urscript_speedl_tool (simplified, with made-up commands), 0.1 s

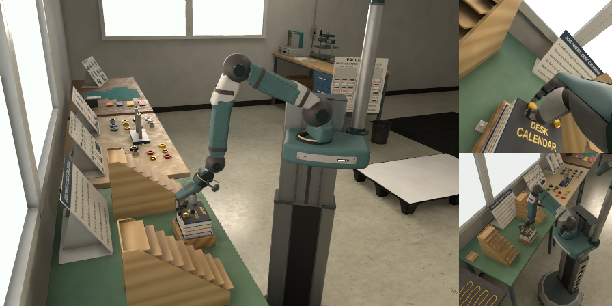R -150 787 1269, 0 100 0, -99 0 -15, 8, tips 17 31 124, 15 64 126, 6 45 70. Base. Camera 1750, 1 38 92, 100 -2 0

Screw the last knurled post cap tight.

speedl(in_tool([0.000, 0.000, 0.000, 0.00, 0.00, 0.00]), a=5)
rq_move(218)
set_thumb([-0.001, -0.014, -0.002])
set_index([-0.006, 0.015, 0.001])
set_middle([0.000, 0.000, 0.000])
set_base([0.000, 0.000, 0.00])
